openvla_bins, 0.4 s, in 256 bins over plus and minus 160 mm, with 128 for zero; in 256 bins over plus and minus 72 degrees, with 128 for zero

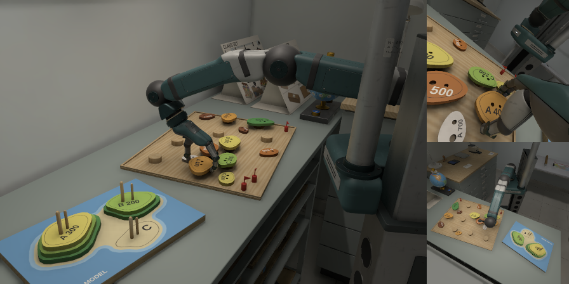R -39 62 1106, 3 88 48, 88 21 -43, 71, tips 16 6 125, 21 91 125, 4 93 125. Base. Camera 541, 3 -91 -40

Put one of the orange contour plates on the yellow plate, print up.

123 108 111 142 139 138 149 128 128 128 128 128 128 128 128 128 128 128 128
